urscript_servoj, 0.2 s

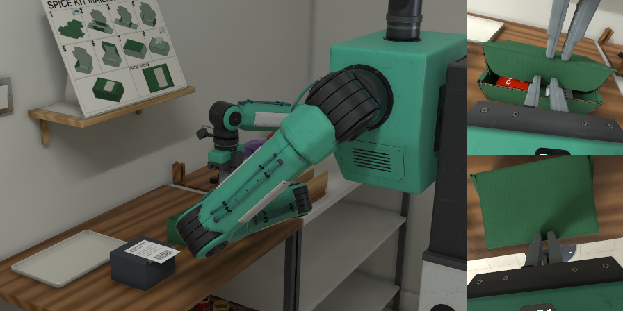R joints 56 21 -70 101 60 -101 71, 526 -38 959, -1 -1 -100, 1 -100 1, 10. L joints 43 15 -98 106 -28 -95 98, 502 -30 904, 93 1 -37, 1 -100 1, 16. Torso joints 757. Base. Camera -468 1474 1652, 51 -80 -31, -84 -54 1
servoj([0.9737, 0.3667, -1.2215, 1.7545, 1.0425, -1.7688, 1.2320]) # right
rq_move(231) # right
servoj([0.7450, 0.2625, -1.7144, 1.8445, -0.4860, -1.6529, 1.7022]) # left
rq_move(218) # left
set_torso([0.757])
set_base([0.000, 0.000, 0.0000])

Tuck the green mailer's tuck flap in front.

servoj([0.9553, 0.3703, -1.2323, 1.7572, 1.0262, -1.7543, 1.2328]) # right
servoj([0.7417, 0.2623, -1.7146, 1.8401, -0.4905, -1.6504, 1.7049]) # left
set_base([0.000, 0.000, -0.0002])
